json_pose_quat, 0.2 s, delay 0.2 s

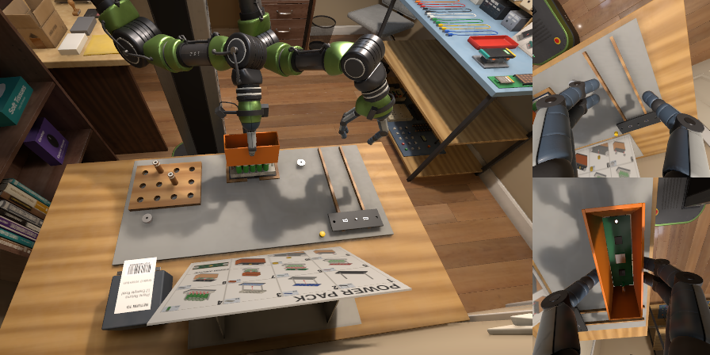R 444 238 161, -2 0 -100, -100 0 2, 50, tips 0 -34 145, 12 33 146, -12 33 147. L 451 559 164, 0 0 -100, 51 86 0, 59, tips 0 39 145, 12 -38 147, -12 -38 147. Base. Camera 908 209 688, -54 9 -84, 12 99 3
{"right": {"position": [0.444, 0.238, 0.161], "rotation": [0.007, 0.707, -0.707, -0.009], "gripper": 0.050, "thumb": [0.000, -0.034, 0.145], "index": [0.012, 0.033, 0.146], "middle": [-0.012, 0.033, 0.147]}, "left": {"position": [0.451, 0.559, 0.164], "rotation": [0.002, -0.264, -0.965, 0.000], "gripper": 0.059, "thumb": [0.000, 0.039, 0.145], "index": [0.012, -0.038, 0.147], "middle": [-0.012, -0.038, 0.147]}, "base": [0.000, 0.000, 0.000]}

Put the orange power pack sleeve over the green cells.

{"right": {"position": [0.444, 0.238, 0.127], "gripper": 0.035, "thumb": [0.000, -0.022, 0.143], "index": [0.012, 0.022, 0.144], "middle": [-0.012, 0.022, 0.145]}, "left": {"gripper": 0.060}}
